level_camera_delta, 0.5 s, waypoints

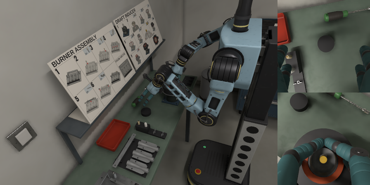R 110 721 996, -50 87 -5, -12 -1 99, 0, tips 19 -5 131, 19 8 131, -19 42 131, -19 -46 131. L -29 691 835, -38 87 33, 65 -1 76, 112, tips 19 66 131, 19 -66 131, -19 -66 131, -19 65 131. Base. Camera 876, -8 62 78, 99 13 0

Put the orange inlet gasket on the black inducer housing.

R500500500500500500556t500462502i500536502m500509500r500495500 L500500500i500500500m500500500r500500500 B500500500
